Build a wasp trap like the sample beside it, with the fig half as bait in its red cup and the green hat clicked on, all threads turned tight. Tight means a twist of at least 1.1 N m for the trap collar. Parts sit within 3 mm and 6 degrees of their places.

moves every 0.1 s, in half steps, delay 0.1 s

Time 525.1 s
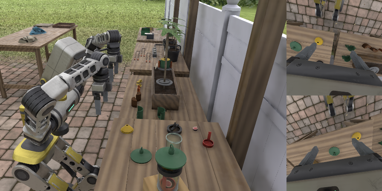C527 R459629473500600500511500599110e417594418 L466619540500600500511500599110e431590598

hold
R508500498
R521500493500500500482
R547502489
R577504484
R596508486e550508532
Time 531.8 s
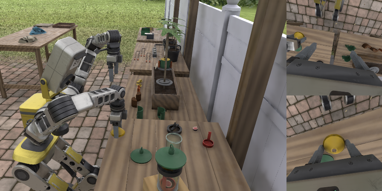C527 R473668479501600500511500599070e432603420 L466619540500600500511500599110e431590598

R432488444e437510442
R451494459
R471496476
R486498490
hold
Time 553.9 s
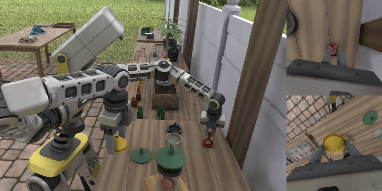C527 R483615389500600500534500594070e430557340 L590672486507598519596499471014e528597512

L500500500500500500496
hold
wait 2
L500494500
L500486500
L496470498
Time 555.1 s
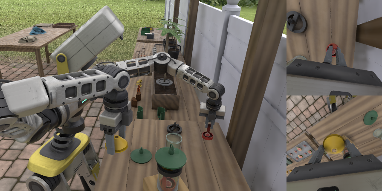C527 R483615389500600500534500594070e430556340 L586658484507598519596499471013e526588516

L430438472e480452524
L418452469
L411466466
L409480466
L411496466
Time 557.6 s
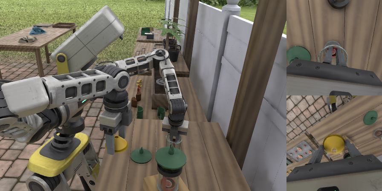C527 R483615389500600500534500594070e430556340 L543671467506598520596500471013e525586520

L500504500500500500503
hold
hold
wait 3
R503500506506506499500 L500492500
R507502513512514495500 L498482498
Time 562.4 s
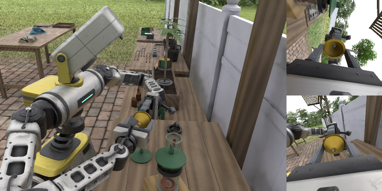C527 R503617430534500594594500466070e436609325 L503617429466500406500400500070e506626550

hold
L500500500500500500494
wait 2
R500500500502500500524
hold
R500500500500500500500
hold
R498500496 L500500502
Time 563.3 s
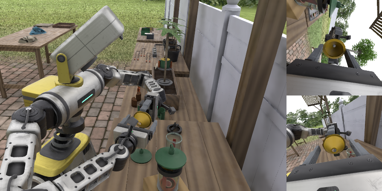C527 R503617430534500594594500466093e436609325 L503617429466500406500400500069e506626550

R495500490 L502500504
R488504479498502502500 L505502514504500498500e489504509
R477510468496504502500 L512504527510500497500e484494519
R470524475494508503511 L519508540523500492500e486472525
R470542499489514507500 L529514553537500485500e488456527
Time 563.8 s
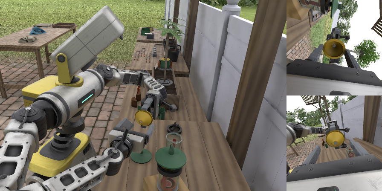C527 R500618424537502593593500463093e430608324 L505617434466506406498400494069e504626553

R483560531485518511500 L543522562550500482500
R505576559485522511500 L552528565558502479500
R528584571485524509500 L563534562562502477500
R548584567485526509500 L567538554562500477500
R567582558487526507500 L570544548562500477500
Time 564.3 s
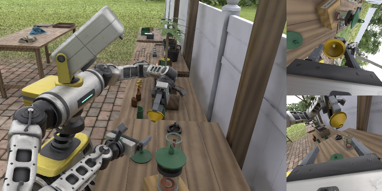C527 R501637437553518583584502446104e437616326 L519624450471557423480418446069e504614556

R578580551490522505500 L571552542564500476500
R584580544492518503500 L565558536564500476500e547478448
R587580538496512502500 L560566529562500477500e545474442
R581578535498506502500 L548568524560502477500e539484445
R571572532 L534566519554502479500
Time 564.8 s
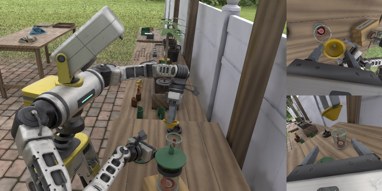C527 R522660450565525572574500433104e458634343 L537640461489595470468468411069e516609543

R556558525 L523556512544500484500
R537540515 L511538507529500489500
R519522508 L504518504515502493500
L500506502
R502502500
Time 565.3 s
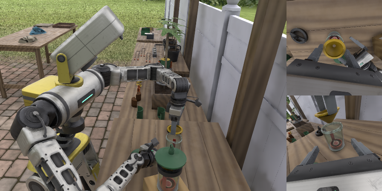C527 R533671455565526571574501432104e463643354 L542651464500600500466500406069e522608533

hold
hold
L500508498
L500518498
L500528498
L500536498500498500500
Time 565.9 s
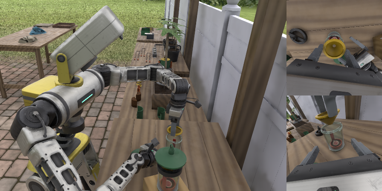C527 R533671455565526571574501432104e463643354 L541653464500600500465500406069e522609533

L500534500
L500524500
L500516500
L500508500500500500518
hold
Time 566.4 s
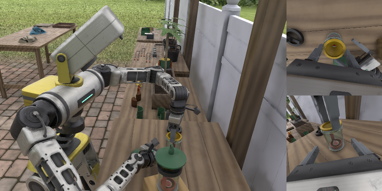C527 R533671455565526571574501432104e463643354 L541660464500600500466500406069e522612533

hold
hold
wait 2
L500492502500498500500
L501482508500494500516
L504468524500484500500
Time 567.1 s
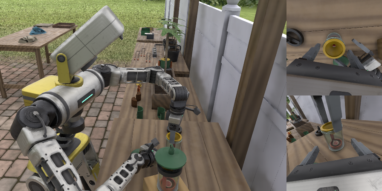C527 R533671455565526571574501432104e463643354 L542660464500600500467500406087e522612533

L508456545500472500500
L514458573502458500500
L518468596502448500500
L520488608500444500500
L520508610500444500500
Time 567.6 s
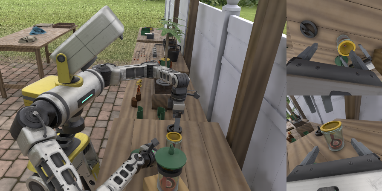C527 R533671455565526571574501432104e463643354 L544650480500600500498500400103e515608544

L519532602500446500500
L518552592500446500500
L514566571502448500500
L510572551502454500500
L505558529500468500500
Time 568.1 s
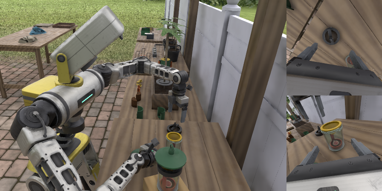C527 R533671455565526571574501432104e463643354 L549660506500600500549500413103e501608559

L501536512500482500500e496498504
L500518502500492500500
hold
hold
hold
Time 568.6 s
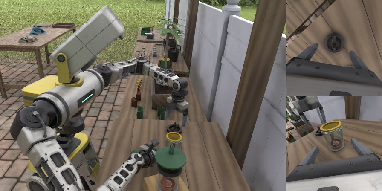C527 R533671455565526571574501432104e463643354 L550670510500600500563500422103e499609561

R507502507 L500508500
R515506515500500498500 L500520500
R528510529 L500538502
R537514539 L500548502
R537512539 L500548500
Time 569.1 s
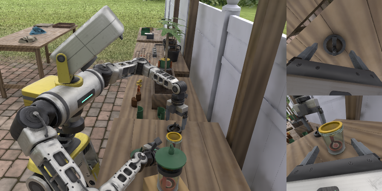C527 R538673460566525571574500432104e465644359 L550676510500600500563500422103e499610561

R529510533 L500542500
R518508520 L500526500500498498500
R509504509 L500512500
R504502502 L500504500
hold
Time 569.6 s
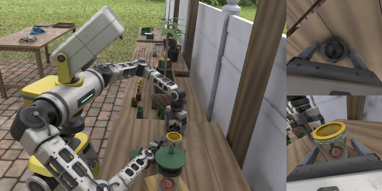C527 R544675466566525571574500432104e470646367 L550683510500600500564500423103e500612560

R500500500
R500500500500500500460 L500500500500500500460
R500500500500500500460 L500500500500500500460
R500500500500500500460 L500500500500500500460
R500500500500500500490 L500500500500500500490
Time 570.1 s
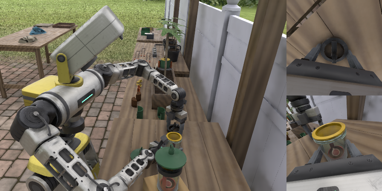C527 R544675466566525571574500432071e470646368 L550684510500600500564500423080e500612560

R500500500500500500490 L500500500500500500490
R500500500500500500490 L500500500500500500490
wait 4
L500492500
L500482498500496500500
L499462494500484500500
L497440490500472500500
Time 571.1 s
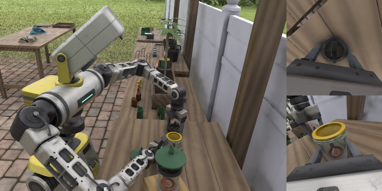C527 R544675466566525571574500432071e470646368 L550681510500600500566500425080e500612560

L496422478500458500500
L493414463500448500500
L489418447500442502500
L488428433500440502500e539490467
L485442416500440500500e550490452
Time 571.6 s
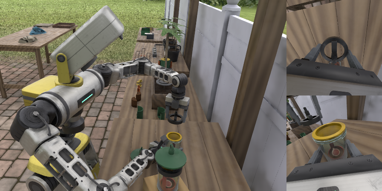C527 R544675466566525571574500432071e470646368 L548661502501600500590500457080e503609558

L484456408500438500500
L482474404500438500500
L481490402500440500500
L482504410500444500500
L487514425498450500500
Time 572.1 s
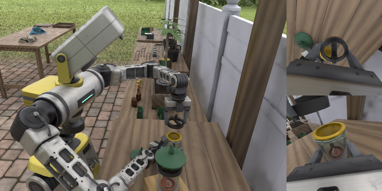C527 R544675466566525571574500432071e470646368 L543651474501600501598499518080e517608542

L490518449498464500500
L495516471498480500500
L497510488498490500500
hold
hold
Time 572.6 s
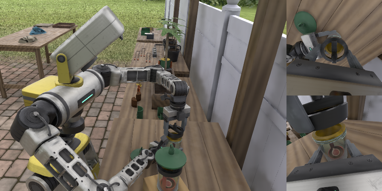C527 R544675466566525571574500432071e470646368 L541654464501600500591500541080e522611532

hold
L502504500
L502508500
L502516500500502502500
L500522500
L500520500
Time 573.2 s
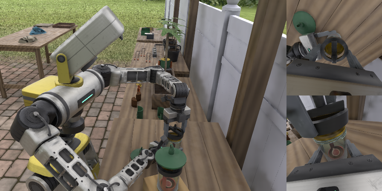C527 R544675466566525571574500432071e470646368 L542656464500600500591500541080e522612533

L500514500
L500510500
L500506500
L500502500
hold
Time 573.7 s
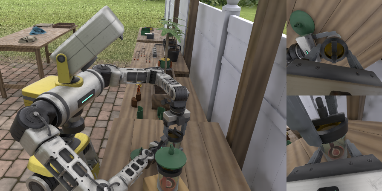C527 R544675466566525571574500432071e470646368 L542660464500600500591500541080e522614533

hold
L500500500500522500500
L500500500500548500500e500492502
L500500500500572502500
L500500500500590502500
L500500500500596500500
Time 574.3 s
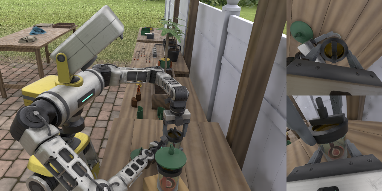C527 R544675466566525571573500432071e470646368 L542660464500600500600500509080e522612533

L500500500500598500500
L500500500500598502500
L500500500500598502500e502492498
L500500500500598502500
L500500500500598502500
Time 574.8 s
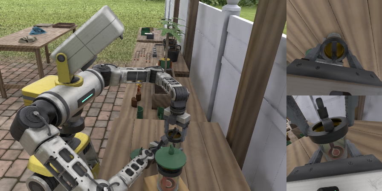C527 R544675466566525571573500432071e470646368 L542660464500600500566500425080e522612533

L500500500500598502500
L498500500500598500500
L498500500500598500500e500494502
L500500500502598502500
L500500500502598502500
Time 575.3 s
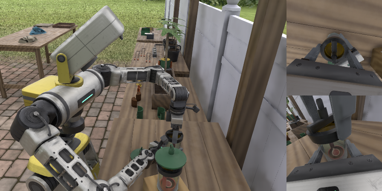C527 R544675466566525571573500432071e470646368 L542661464500600500479500402080e522611533

L500500502500594502500
L500500502500578500500
L500500502500558500514
L500500500500534500500
hold
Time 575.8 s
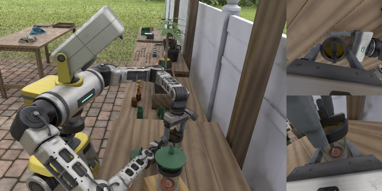C527 R544675466566525571573500432071e470646368 L542661464500600500419500441083e522611533

hold
L500500500502496500500
L500500500502474500500e502492498
L500500500500448500500
L500498500500424500500
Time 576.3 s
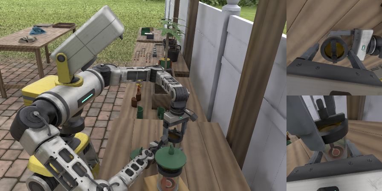C527 R544675466566525571574500432071e470646368 L542661464500600501416500446094e522610533

L500500500500404500500
L500500500500396498500
L500500500500394498500
L500500500500394500500e500498500
L500500500500394500500
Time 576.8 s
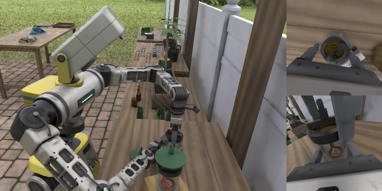C527 R544675466566525571574500432071e470646368 L542661464500600500493500400094e522612533

L500500500500394500500
L500502500500394500500
L500500500500394500500
L500498500500394500500e500502500
L500500500500394500500
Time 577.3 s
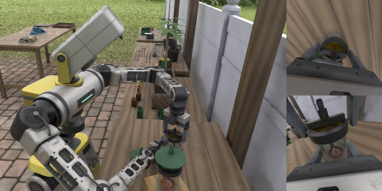C527 R544675466566525571574500432071e470646368 L542661464500600500581500441094e522613533

L500500500500394500500
L500500500500394500500e500500500
L500500500500394502500
L500500500500394502500
L500500500502396500500
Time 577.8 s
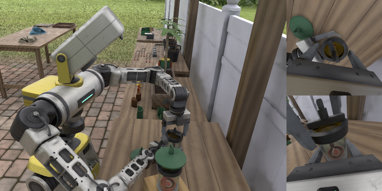C527 R544675466566525571574500432071e470646368 L542661464500600500596500529094e522613533

L500500500502396500500
L500500500500394500500e500500500
L500500500500394500500
L500500500500394500500
L500500500500394500500
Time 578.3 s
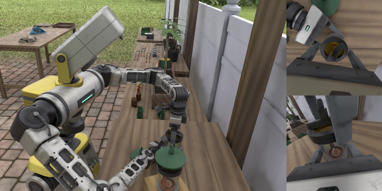C527 R544675466566525571574500432071e470646368 L542661464499600500517500599094e522614533

L500500500500394500500
L500500500502394498500e500500500
L500500500502398498500
L500500500500414500500
L500500500498436500500
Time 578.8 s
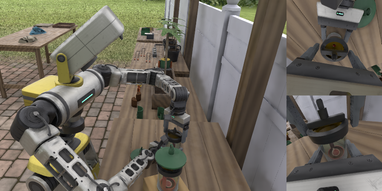C527 R544675466566525571574500432071e470646368 L542661464500600501426499567094e522615532

L500500500500466500500
L500500500500490500500
hold
L500500500500500500460
L500500500500500500460
